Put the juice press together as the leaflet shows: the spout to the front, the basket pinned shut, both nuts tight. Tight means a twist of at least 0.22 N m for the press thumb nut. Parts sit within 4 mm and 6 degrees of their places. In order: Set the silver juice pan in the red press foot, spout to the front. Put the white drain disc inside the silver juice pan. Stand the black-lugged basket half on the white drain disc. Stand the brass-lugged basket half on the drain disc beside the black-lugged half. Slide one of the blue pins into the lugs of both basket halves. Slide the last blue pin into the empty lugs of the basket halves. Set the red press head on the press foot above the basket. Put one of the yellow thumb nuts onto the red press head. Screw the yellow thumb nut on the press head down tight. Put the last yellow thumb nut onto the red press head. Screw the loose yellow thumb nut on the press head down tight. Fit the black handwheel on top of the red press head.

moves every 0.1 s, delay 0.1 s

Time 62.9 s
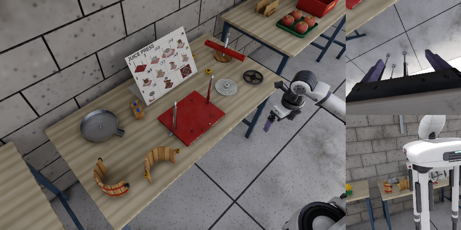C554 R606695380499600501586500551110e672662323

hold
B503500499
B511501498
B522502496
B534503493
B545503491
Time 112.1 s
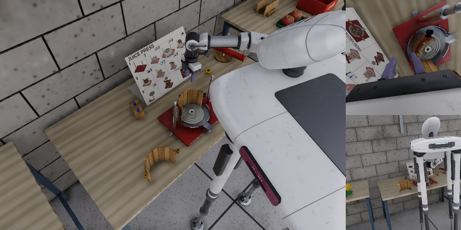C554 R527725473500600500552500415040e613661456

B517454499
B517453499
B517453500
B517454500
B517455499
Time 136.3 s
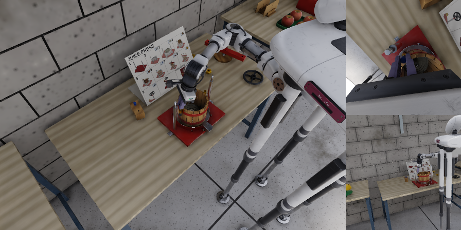C554 R512726425477597493469500595015e576679503

R500506500
R500506500
R500506500
R500506500
R500506500
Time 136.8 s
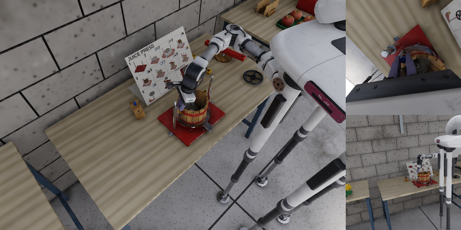C554 R512729425477597493469499595015e577680503

R500506500
R500506500
R500505500
R500503500
hold
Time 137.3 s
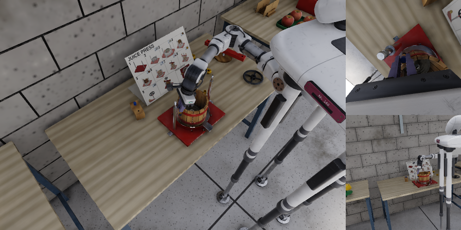C554 R512731425477597493469500595015e577681503

hold
R500500500
hold
hold
hold
R500500500500500500519
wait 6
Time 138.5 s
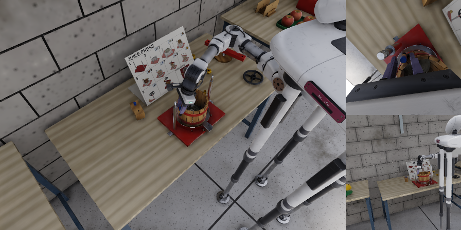C554 R512731425477597493469500595034e577681503

R500497500
R500492500
R500483500500501500500
R500473500500503500500
R499461500500505500500
R498453503500508500500
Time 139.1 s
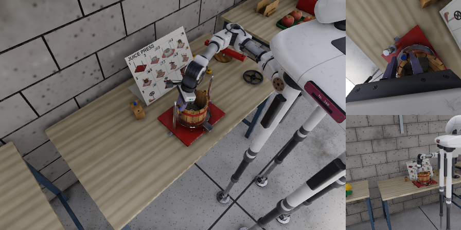C554 R512725425477597493471500596034e576678503

R495452508500510500500
R489457517500512500500
R482469528500513500500
R475481538499514500500e505495502
R469494545500514500500
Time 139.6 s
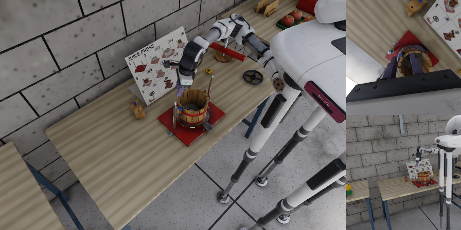C554 R506702434476597498491500600034e578665502

R464504546500514500500
R461515538501514500500
R458524528501514500500
R454533516501514501500
R452539508500513501500
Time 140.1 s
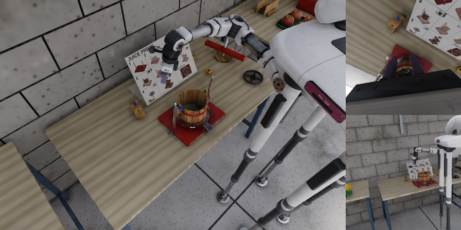C554 R489706452477597503513500599034e575667500

R451543503500513501500
R451544502501514501500
R452544501501514501500
R454543500501513501500
R460541500500510501500
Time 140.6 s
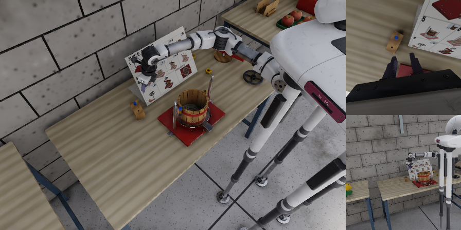C554 R462729455479597509539500592034e555678484

R468537499500508501500
R479531500501506501500
R488524499501503501500
R494515499
R498509499
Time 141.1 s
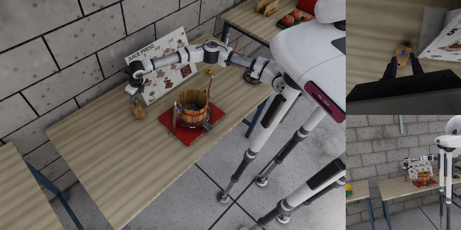C554 R450744455480597512549500587034e548684474

hold
hold
hold
R500504500
R500508500
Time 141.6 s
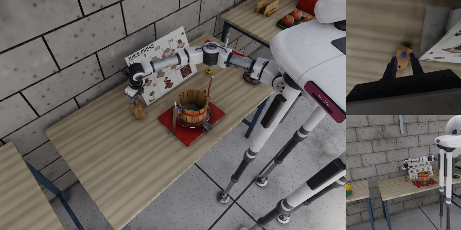C554 R450747455479597512549500587034e548685474

R499515500
R499519500
R499521500
R500520500500501501500e501515499
R500515500e500512499
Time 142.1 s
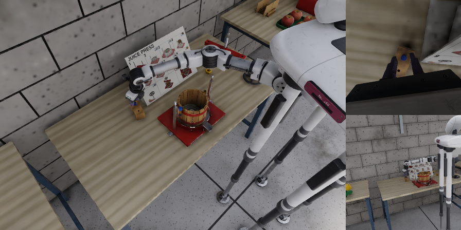C554 R449755455479597512549500587034e548688473

R500510500
hold
R500501500
hold
hold
R500500500500500500466
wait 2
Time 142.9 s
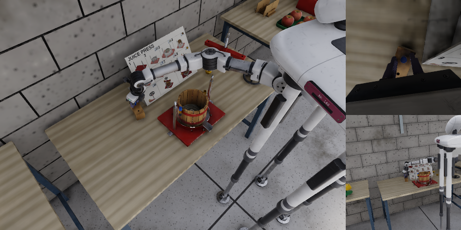C554 R449759455479597512550500587034e548692472

hold
hold
hold
R500498500
R500495500
R500489500
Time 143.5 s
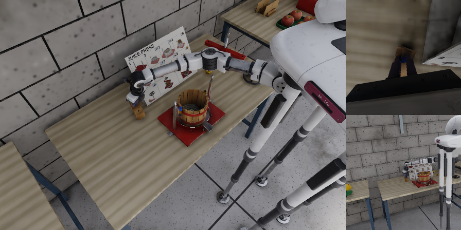C554 R449758455479597512550500587015e548692472

R500483500
R502475500500501500500
R505470500500503499500
R513467501500508499500
R523465501500514500500
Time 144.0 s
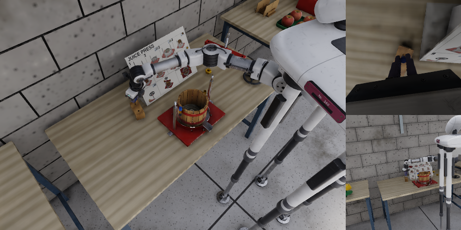C554 R450748455479597512552500586015e548687474

R535465502500521500500
R545465502500528500500
R552465502500532500500
R556464502500534499500
R557464502500534499500
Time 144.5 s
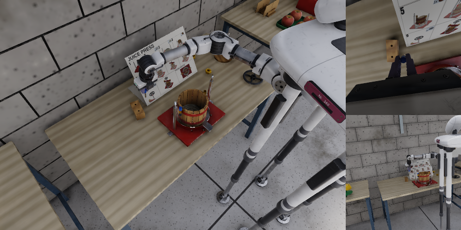C554 R469730455485597520580501559015e557676486

R557465502500535499500e525464518
R559470502500535500500e529457517
R562476502500535499500e532463517
R564484501500535499500e533474517
R565491501500535499500e536472515
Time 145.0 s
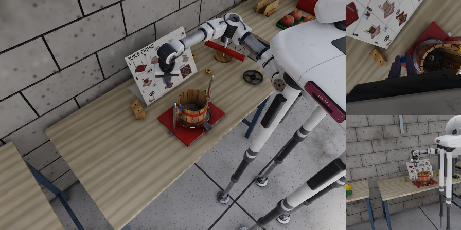C554 R498714457498597525600501503015e571660496

R567497500500535499500e539475515
R568499500499535499500
R563502500499533500500
R555505500500529500500
R543508499500522499500e527506512
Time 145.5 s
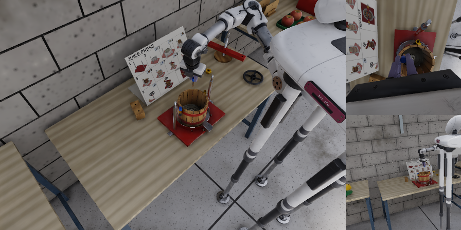C554 R532712457513597521584500446015e592650505

R529510499499515499500e518511510
R516511499499509500500
R507509500
R502506500500501500500
R500503500
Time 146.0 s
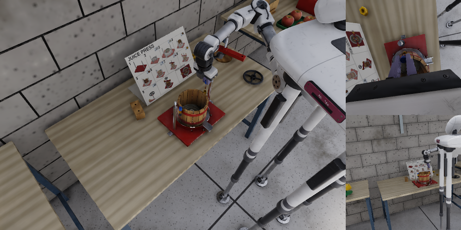C554 R545717457518597517569500427015e601652509

hold
hold
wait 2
R500501500
R500504500
R500506500
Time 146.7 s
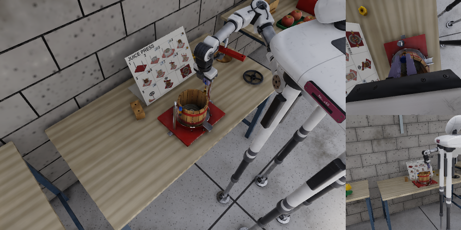C554 R545718457518597517569500427015e600653509

R500506499
R500506499
R500506500
R500506500
R500506500
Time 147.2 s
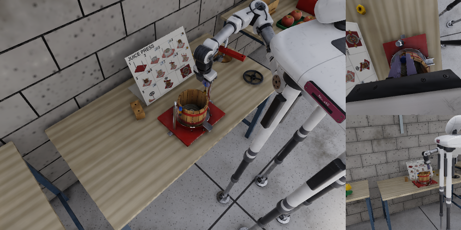C554 R545721457518597516569500427015e600654509

R500506500
R500506500
R500506500
R500506500
R500506500
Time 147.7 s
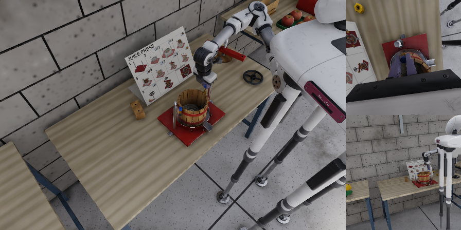C554 R546724457518597516569500427015e599655509

R500506500
R500505500
R500505500
R500506500
R500506500
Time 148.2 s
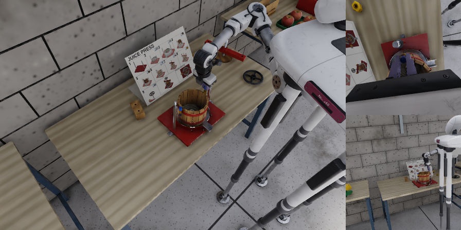C554 R546727457518597516569500427015e599657510

R500506500
R500506500
R500506500
R500506500
R500506500
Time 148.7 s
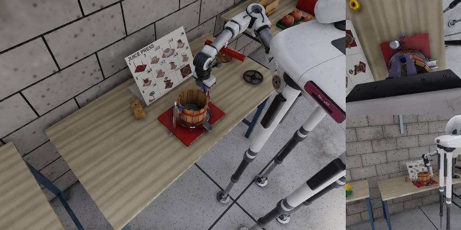C554 R546730457518597516569500427015e598658510

R500505500
hold
hold
R500500500
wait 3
R500500500500500500519
hold
hold
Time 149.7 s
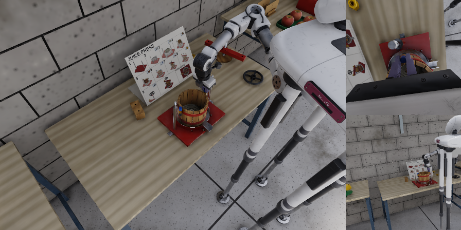C554 R545731457518597516569500427015e598659510

hold
hold
hold
hold
R500497500
R500492500
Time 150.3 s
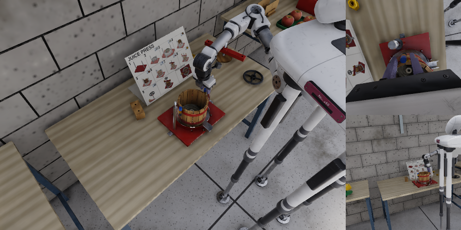C554 R545731457518597516569500427034e598659510

R500482500
R500472500
R499460500499499501500
R500452502
R503450508498498502500
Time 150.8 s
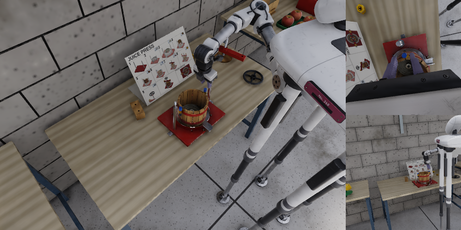C554 R545718457517597516569500428034e600654509

R507455517498498502500
R512467531497498502500
R516480543497497501500
R521492554497497502500
R524498560498498502500e559506502
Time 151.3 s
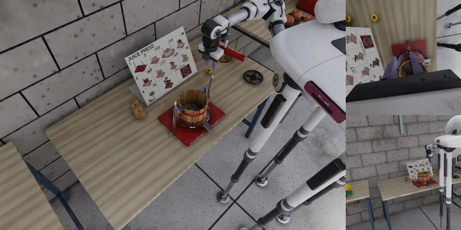C554 R551700471513598512572499431034e617649511

R525500562498498502500e558504498
R525501562498498502500e552505495
R524503562498497502500e546502492
R524505562498497502500e540503491
R524506562498498502500
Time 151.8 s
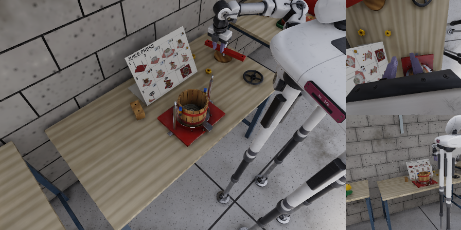C554 R563701503508599508575500434034e645653510

R524508561498498502500
R525509561498497502500
R524509561498497502500
R524509561498498501500e509502497
R524510561498498501500e505497497
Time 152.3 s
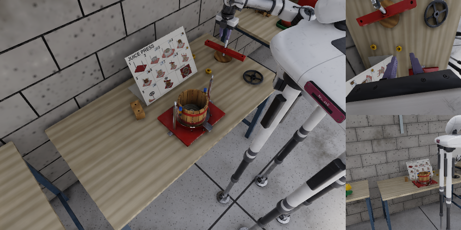C554 R575705535504600504578499437034e658660508

R524509561499497502500
R522510559499497502500
R519512552499498502500
R515514541499498501500
R510515528499499501500
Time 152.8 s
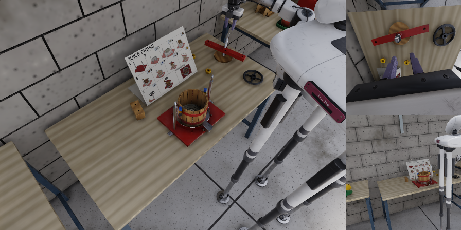C554 R587710564501600501580500440034e658663509

R505515517
R501512508
R500508503
hold
hold
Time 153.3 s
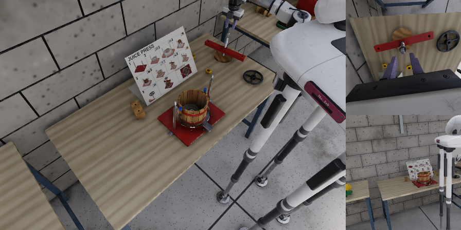C554 R589716570500600500581500441034e655667510

hold
R499504500500499500506
R499509500
R498517500
R499522500
R499524500
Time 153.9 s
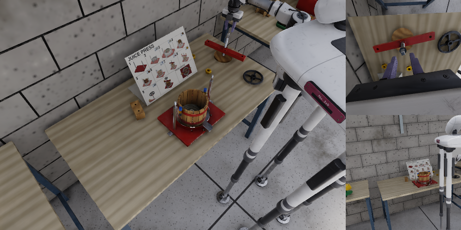C554 R588720570500600500581500441034e656668511

R499523500
R499517500
R499511500
R500505500
hold
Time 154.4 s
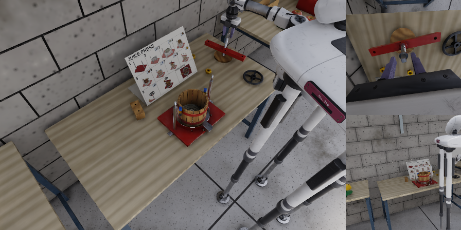C554 R588730570500600500581500441040e656673511

hold
R500500500500500500460
hold
hold
hold
hold
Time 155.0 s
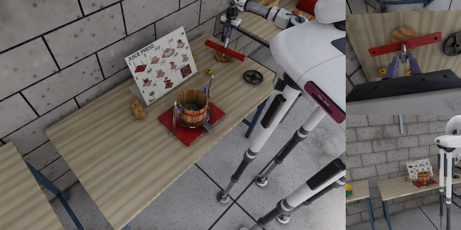C554 R588730570500600500581500441020e656673511

hold
R500499501
R500496501
R499491500
R497481495500498500500
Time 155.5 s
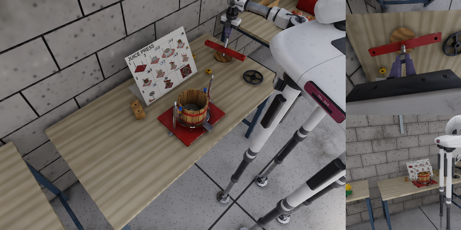C554 R588730570500600500581500441012e656673511

R494471488501496500500
R489462477501493500500
R484456468500490500500
R479453459500487500500
R477454453500485501500
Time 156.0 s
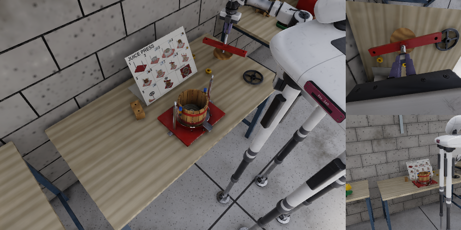C554 R582712558500600500589500454012e657664509

R475455449500484501500
R475456449500484500500
R475456449501484500500
R475456449501484500500
R474455449500484500500
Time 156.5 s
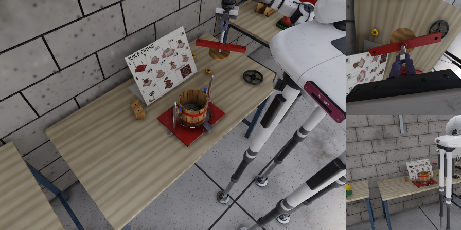C554 R571694534500600500597500478012e655655508

R474455450500484500500
R474455449501484501500
R475456449501484501500
R474457448500484501500
R474461448500484500500
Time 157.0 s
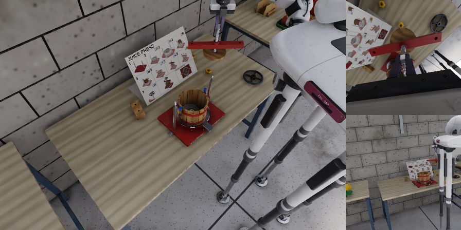C554 R558672508500600500600500506012e645644507

R472467446500484501500
R472475444501484501500
R471484441500484501500
R470492439500484500500
R469496438500484500500
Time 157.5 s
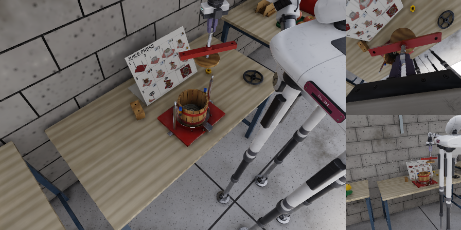C554 R544661480500600500594500534012e627635504

R469497438501484500500e445500494
R471500441501484500500e445503492
R473505445500484500500e451501488
R479514457499486500500e464501489
R484521468500488500500e474505494
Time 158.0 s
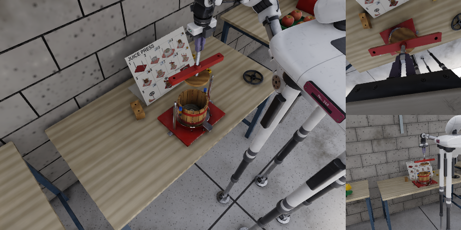C554 R530663449500600500580500559012e601633500

R492527484500491500500e485510501
R496526493500494500500e493511504
R500518499
R500508501
R501501501
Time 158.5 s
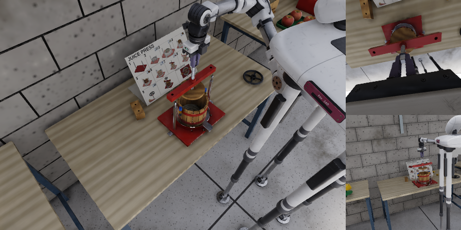C554 R526676443500600500573500568012e593638500

hold
hold
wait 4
R501497499
R503498497
R504499496
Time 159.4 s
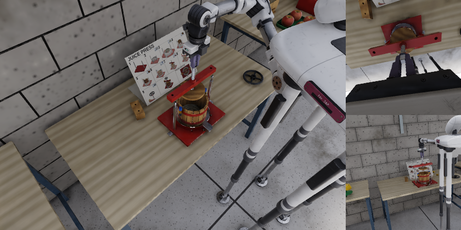C554 R527676443500600500573500568012e593638500

R505500496
R505500497
R504499497
R504500497
R503501497
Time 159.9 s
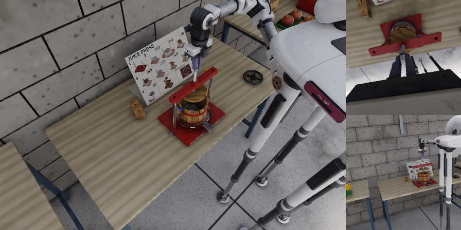C554 R529678441500600500573500568012e594639500

R502502498
R501502499
R501502499
R501503500
R500504500
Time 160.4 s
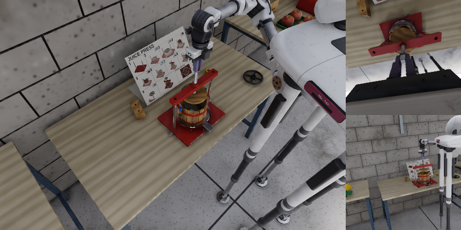C554 R530680441500600500573501568012e594639501

R500503500
R500502500
R501503500
R500503500
R500503500
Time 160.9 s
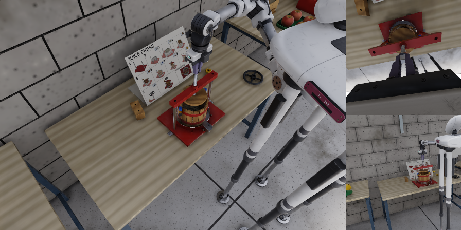C554 R529684441500600500573500568012e594641502

R500502500
R501502499
R501502499
R501503500
R500503500
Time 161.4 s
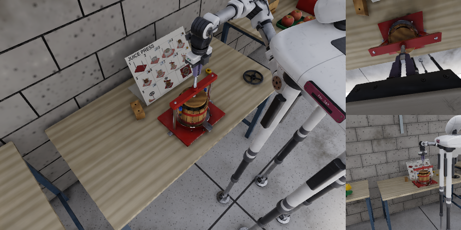C554 R529687440500600500573500568012e594642502

R500503500
R500502500
R500502500
hold
hold
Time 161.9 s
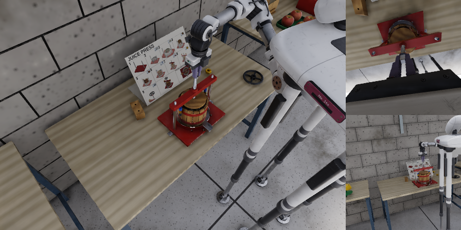C554 R529689441499600500573501568012e594643503

R500497500
hold
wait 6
R500500500500500500540
R500500500500500500540
R500500500500500500540
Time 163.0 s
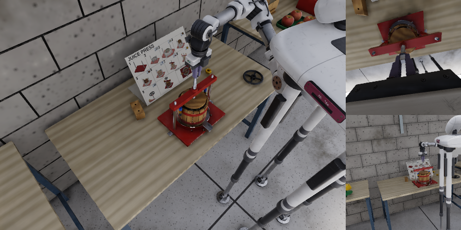C554 R529689441499600499573501568012e594644503

R500500500500500500536
hold
hold
hold
R500498500
R501495500501500500500
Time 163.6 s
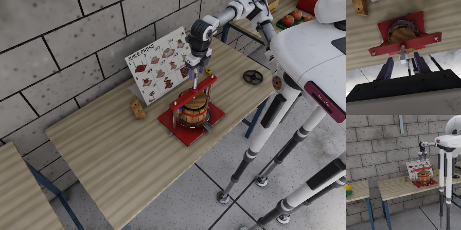C554 R529689441499600499573501568054e594644503

R501487500
R501479501
R502474508
R506473518
R511478533500501499500
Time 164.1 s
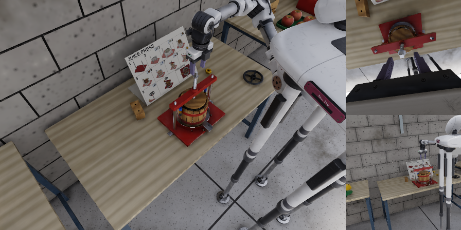C554 R530680443499600500573500568054e595640502

R516485547
R519494557500501499500
R521502561500502500500
R521513559
R520524555e544515510
